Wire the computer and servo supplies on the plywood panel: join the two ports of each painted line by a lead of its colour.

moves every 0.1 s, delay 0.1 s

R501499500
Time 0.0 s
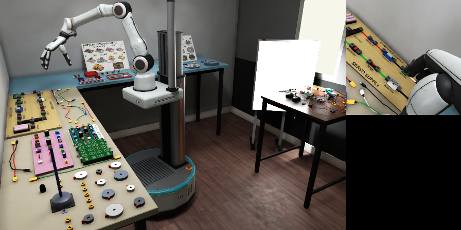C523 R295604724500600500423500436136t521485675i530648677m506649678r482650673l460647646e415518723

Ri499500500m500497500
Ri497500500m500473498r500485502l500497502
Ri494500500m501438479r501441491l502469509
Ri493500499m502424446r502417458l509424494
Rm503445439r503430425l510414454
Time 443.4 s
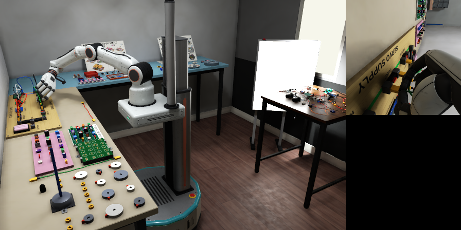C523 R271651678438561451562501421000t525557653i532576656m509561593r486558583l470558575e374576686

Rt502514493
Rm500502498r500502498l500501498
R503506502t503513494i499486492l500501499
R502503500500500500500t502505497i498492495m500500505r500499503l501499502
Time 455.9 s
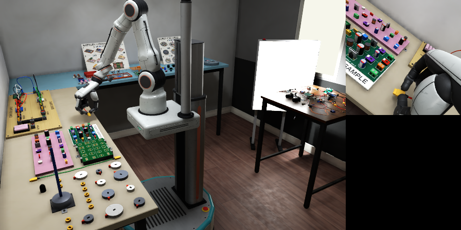C523 R369654621501600491425494434002t524549655i526580657m509564589r485561579l469559572e450514622

R485495492502482502500
R486495492502482501500
R486493492501482501500
R487493492501482501500
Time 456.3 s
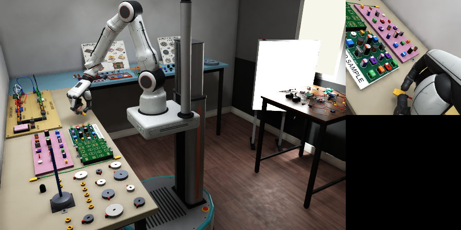C523 R363652618501600494446496416002t524549655i526580657m509564589r485561579l469559572e443516623

R487495493501482501500
R486497493501482502500
R486501493501482502500
R486505492500482501500
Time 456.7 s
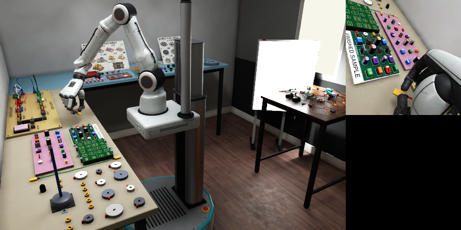C523 R356651614500600497476497403002t524549655i526580657m509564589r485561579l469559572e434520624

R486507493499482501500
R486506494499482501500
R486504494499482502500
R486502494498482502500
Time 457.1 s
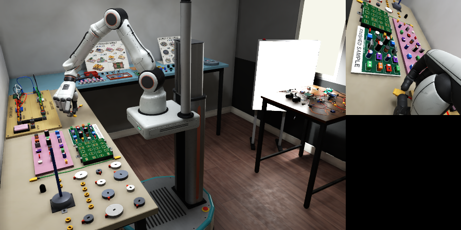C523 R350654611499600496503496400002t524549655i526580657m509564589r485561579l469559572e423526625

R486502495499483501500
R484502496500482501500
R484504497500482501500
R483507499500482501500
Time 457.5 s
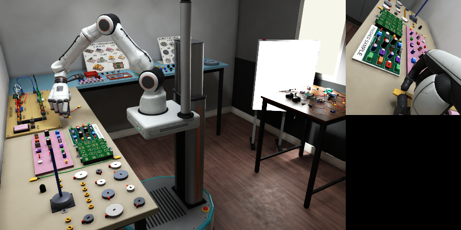C523 R343655609499600495528496404002t525549655i526580657m509564589r485561579l469559572e412533625

R485514501501484501500
R487519502501486501500
R492520502501490501500
R498517501501495500500t501506497i501496498
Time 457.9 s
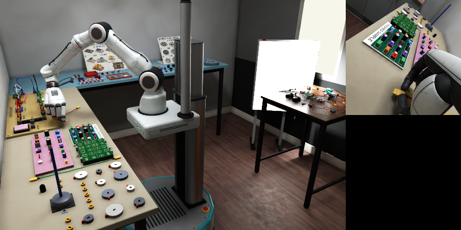C523 R337663610500600496548497412002t525549655i526580657m509564589r485561579l469559572e402543624

R500512500503498496500t500502499i500498499
R498508499506499491500t500499500i500501500
R497506498507500488500i500501500
R498505499507500488500t500499500i500501500
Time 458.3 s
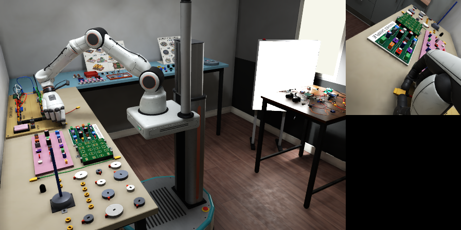C523 R337666610512599503549497413004t525548654i526582657m509564589r485561579l469559572e396550623

R500502500505500492500
hold
Rt498499501
Rt498498501
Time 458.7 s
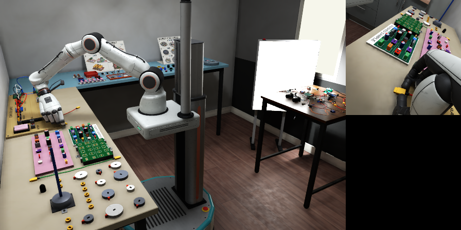C523 R337667610518598508549499413004t526548654i526583657m509564589r485561579l469559572e394554621

Rt498500501m500499504r501499503l500499503
Rt499508498i501493497m500498514r500497512l501496511
Rt500514494i502487493m500499509r500498508l501497507
Rt501519491i504483490m500500501r500500501l501500501
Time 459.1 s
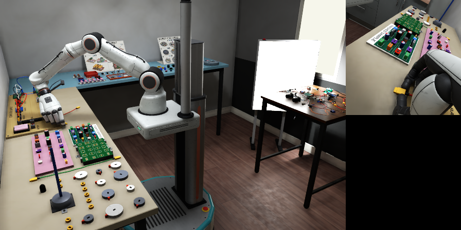C523 R337667610518598508549499413001t526549654i526581657m509562600r486558589l469556580e394553621

Ri503484491l501501497
R501499498m500500496r500501496l501501497
R502497498m500500496r500501496l501501497
R502493498m500500496l500501497
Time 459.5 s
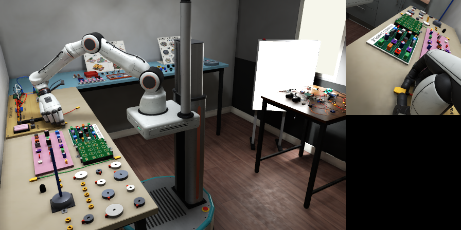C523 R337666610518598508549498413000t525550654i526581656m509562593r486560583l470558575e394553621

R501490499500500500500m500500496r499501496l500501497
R501491500m500501497l500501498
hold
hold
